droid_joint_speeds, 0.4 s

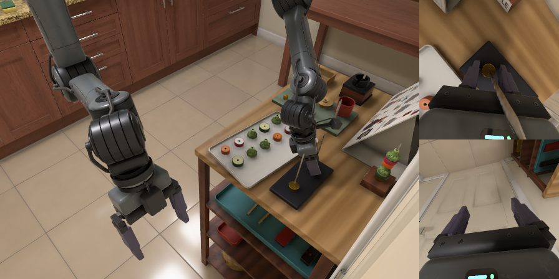R joints -4 -3 8 115 16 -91 -25, 456 -309 233, 34 0 -94, 0 100 0, 94. L joints 32 27 -67 71 -32 -61 -52, 500 213 40, 33 26 -91, 62 -79 0, 43. Torso joints 770. Base. Camera 725 -443 760, -51 49 -71, 69 72 0

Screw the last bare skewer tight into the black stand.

[0.00, 0.00, 0.00, 0.00, 0.00, 0.00, 0.00, 0.00, 0.39, 0.42, -0.85, 0.29, 0.38, 0.93, -1.10, 1.00, 0.000, 0.000, 0.000, 0.000]
